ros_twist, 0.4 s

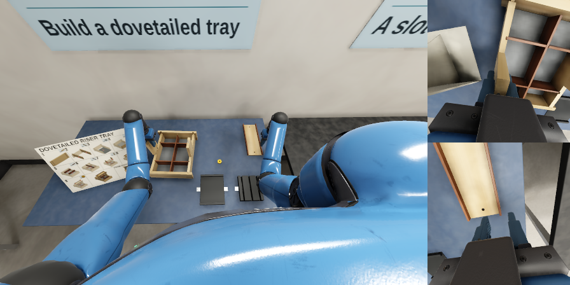R 445 -472 103, 0 0 -100, -30 -96 0, 36. L 622 188 155, 1 0 -100, -33 -94 0, 19. Base. Camera 97 -21 855, 51 -17 -84, -31 -95 0

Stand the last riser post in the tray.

right_twist: {linear: {x: 0.000, y: 0.000, z: 0.000}, angular: {x: 0.00, y: 0.00, z: 0.00}}
right_gripper: {position: 0.036}
left_twist: {linear: {x: 0.001, y: 0.000, z: -0.015}, angular: {x: 0.00, y: 0.00, z: -0.02}}
left_gripper: {position: 0.000}
cmd_vel: {linear: {x: 0.000, y: 0.000}, angular: {z: 0.000}}
